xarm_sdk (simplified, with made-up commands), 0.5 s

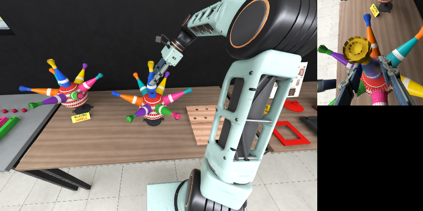R 527 120 325, -6 59 -80, 100 9 0, 41. Base. Camera 1 129 661, 70 -5 -71, -7 -100 0
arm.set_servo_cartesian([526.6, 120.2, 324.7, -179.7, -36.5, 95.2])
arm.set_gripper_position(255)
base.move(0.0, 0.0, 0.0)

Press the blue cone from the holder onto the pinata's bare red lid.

arm.set_servo_cartesian([527.2, 117.6, 308.5, -179.9, -36.5, 95.3])
arm.set_gripper_position(238)
base.move(0.1, 0.0, 0.0)
